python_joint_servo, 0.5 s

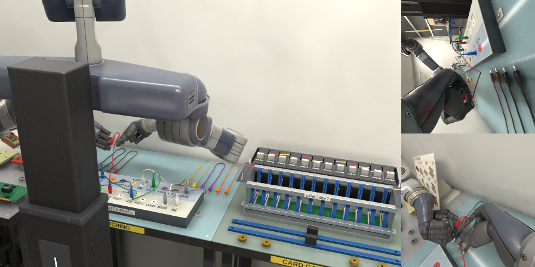R joints 8 59 -76 70 79 -41 42, 488 193 118, -43 64 -64, 89 44 -15, 12, tips 15 28 124, 15 66 125, 6 44 74, -10 40 66, -21 39 60. L joints 66 63 -88 72 124 -86 -160, 472 220 99, 49 -62 -62, 79 62 0, 0, tips 18 -37 106, 19 -51 108, 6 -45 62, -10 -43 56, -22 -42 51. Torso joints 560. Base. Camera -829 -551 787, 88 28 -39, 31 -95 1
right.servo_j([0.134, 1.034, -1.334, 1.215, 1.378, -0.713, 0.737])
right.gripper.move(0.012)
right.move_thumb(0.015, 0.028, 0.124)
right.move_index(0.015, 0.066, 0.125)
right.move_middle(0.006, 0.044, 0.074)
right.move_ring(-0.010, 0.040, 0.066)
right.move_little(-0.021, 0.039, 0.060)
left.servo_j([1.161, 1.104, -1.539, 1.264, 2.173, -1.494, -2.790])
left.gripper.move(0.000)
left.move_thumb(0.018, -0.037, 0.106)
left.move_index(0.019, -0.051, 0.108)
left.move_middle(0.006, -0.045, 0.062)
left.move_ring(-0.010, -0.043, 0.056)
left.move_little(-0.022, -0.042, 0.051)
torso.move(0.560)
base.move(0.000, 0.000, 0.000)

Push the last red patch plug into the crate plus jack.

right.servo_j([0.087, 1.053, -1.331, 1.218, 1.332, -0.705, 0.816])
left.servo_j([1.159, 1.103, -1.539, 1.264, 2.172, -1.494, -2.790])
left.move_thumb(0.018, -0.043, 0.104)
left.move_index(0.020, -0.045, 0.104)
left.move_ring(-0.010, -0.043, 0.055)
left.move_little(-0.021, -0.041, 0.051)
